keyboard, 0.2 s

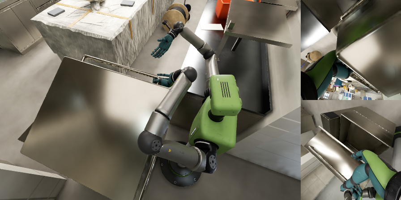R 37 603 810, -59 -19 -78, -31 95 0, 96, tips 15 -12 123, 21 106 124, 4 106 125, -12 106 122, -28 105 102. L 24 608 524, -91 22 36, -33 -89 -30, 0, tips 16 -49 120, 23 -55 124, 5 -48 122, -12 -65 121, -27 -53 109. Camera 2007, 0 84 55, 100 0 0

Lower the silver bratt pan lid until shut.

R> d10 f15 w23 k1 l1 L> d10 f38 w25 k4 e1 l2 thumb 0 1 2 index 0 1 0 middle 0 1 0 ring 0 1 0
